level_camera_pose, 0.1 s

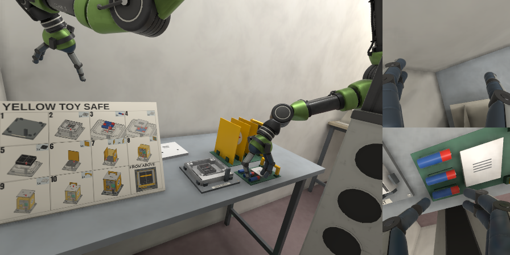R 289 376 641, 5 99 -9, 95 -2 30, 54, tips 0 -36 145, 12 36 147, -12 35 147. L -454 71 712, -36 80 47, 93 35 11, 126, tips 0 75 145, 12 -74 147, -12 -74 147. Base. Camera 410, 3 32 95, 99 -11 0
R572594410505599491595498530054t500500500i500500500m500500500 L387518428464580547593535511126t500500500i500500500m500500500 B500500500

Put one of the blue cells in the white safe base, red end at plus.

R571597410505599491595498530045t500508499i500493499m500494499 L387518428464581547593535511126
